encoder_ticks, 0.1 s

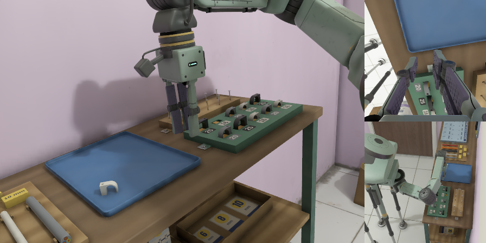R joints 40 112 -69 122 -60 95 8, 546 166 72, 0 0 -100, 98 -20 0, 28. Torso joints 558. Base. Camera 150 525 268, 71 -62 -33, -68 -72 -13
2508,3319,1260,3439,1361,3126,2144,28,558,0,0,2048

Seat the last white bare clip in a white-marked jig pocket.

2364,3317,1216,3356,1330,3132,2292,28,558,0,0,2048
